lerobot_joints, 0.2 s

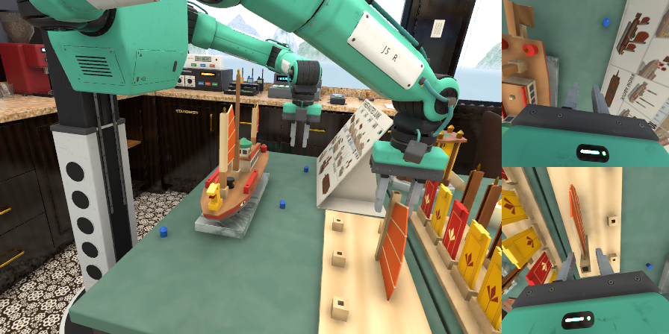R joints 95 23 -125 63 114 -61 123, 739 -206 942, 0 6 -100, -100 2 0, 39. L joints 72 38 -88 109 -107 86 -17, 525 141 948, 1 0 -100, 100 3 1, 26. Torso joints 730. Base. Camera 586 -742 1200, -22 91 -36, 97 25 4
{"right_j1.pos": 95.1, "right_j2.pos": 22.6, "right_j3.pos": -125.0, "right_j4.pos": 62.9, "right_j5.pos": 113.8, "right_j6.pos": -61.4, "right_j7.pos": 123.5, "right_grip.pos": 35, "left_j1.pos": 72.1, "left_j2.pos": 38.3, "left_j3.pos": -88.1, "left_j4.pos": 109.1, "left_j5.pos": -107.0, "left_j6.pos": 85.9, "left_j7.pos": -17.2, "left_grip.pos": 23, "t1.pos": 730.3, "forward.pos": 0.0, "left.pos": 0.0, "turn_left.pos": 0.0}

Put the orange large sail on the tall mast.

{"right_j1.pos": 95.1, "right_j2.pos": 22.5, "right_j3.pos": -125.0, "right_j4.pos": 62.8, "right_j5.pos": 113.8, "right_j6.pos": -61.5, "right_j7.pos": 123.4, "right_grip.pos": 5, "left_j1.pos": 72.1, "left_j2.pos": 38.3, "left_j3.pos": -88.1, "left_j4.pos": 109.1, "left_j5.pos": -107.0, "left_j6.pos": 85.9, "left_j7.pos": -17.2, "left_grip.pos": 23, "t1.pos": 730.3, "forward.pos": 0.0, "left.pos": 0.0, "turn_left.pos": 0.0}
